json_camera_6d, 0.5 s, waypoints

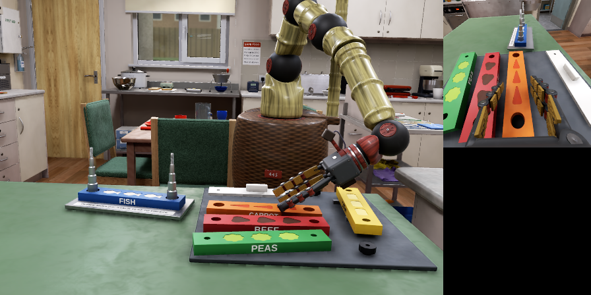R 151 124 957, -84 52 17, 8 -19 98, 66. Base. Camera 363, 3 -98 -20
{"arm": {"position": [0.151, 0.124, 0.957], "rotation": [-0.545, -0.830, -0.122, 0.076, -0.194, 0.978], "gripper": 0.066}, "base": [0.000, 0.000, 0.000]}

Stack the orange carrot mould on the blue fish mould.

{"arm": {"position": [0.151, 0.134, 0.959], "rotation": [-0.544, -0.831, -0.119, 0.075, -0.190, 0.979], "gripper": 0.044}, "base": [0.000, 0.000, 0.000]}
